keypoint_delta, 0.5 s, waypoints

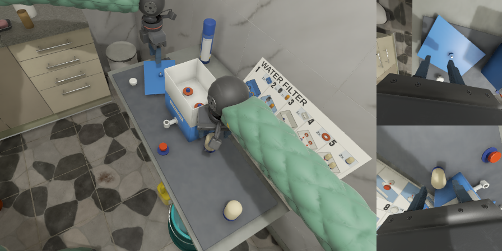R 106 573 369, 0 99 17, -100 0 1, 63. L -95 577 715, 0 100 0, 48 0 -88, 42. Camera 664, 4 82 57, 100 -5 0

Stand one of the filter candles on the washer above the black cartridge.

R501552500499501499499500501 L500500500500500500500500500
